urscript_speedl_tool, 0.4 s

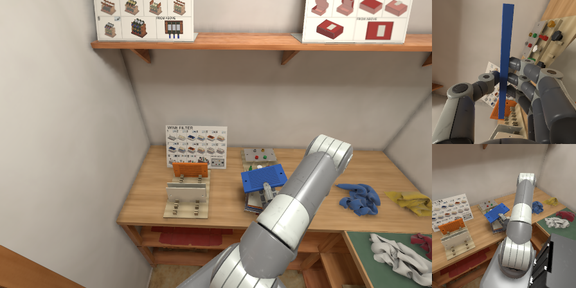R 251 763 537, -2 7 100, 29 96 -6, 8, tips 0 -17 176, 30 14 178, 0 14 177, -30 14 178. Base. Head -35 41. Camera 1853, 0 66 75, 100 0 0

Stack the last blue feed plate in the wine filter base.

speedl(in_tool([0.033, 0.168, -0.035, -0.07, 0.56, 0.68]), a=5)
rq_move(255)
set_thumb([0.000, 0.000, 0.000])
set_index([0.000, 0.000, 0.000])
set_middle([0.000, 0.000, 0.000])
set_ring([0.000, 0.000, 0.000])
set_base([0.000, 0.000, 0.000])
set_head([0.00, 0.00])
